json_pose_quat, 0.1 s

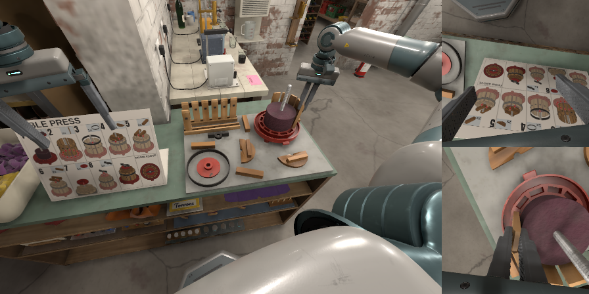R 504 -612 178, 0 0 -100, 72 69 0, 11. L 520 143 334, 0 0 -100, 0 100 0, 128. Base. Camera 124 -36 610, 58 -28 -76, -44 -90 0
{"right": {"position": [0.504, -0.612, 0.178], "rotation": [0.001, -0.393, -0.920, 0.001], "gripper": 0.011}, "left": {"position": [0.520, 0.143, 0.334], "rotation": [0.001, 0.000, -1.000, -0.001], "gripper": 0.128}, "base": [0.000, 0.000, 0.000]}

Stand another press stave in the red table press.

{"right": {"position": [0.504, -0.612, 0.172], "rotation": [0.000, -0.393, -0.920, 0.000], "gripper": 0.000}}
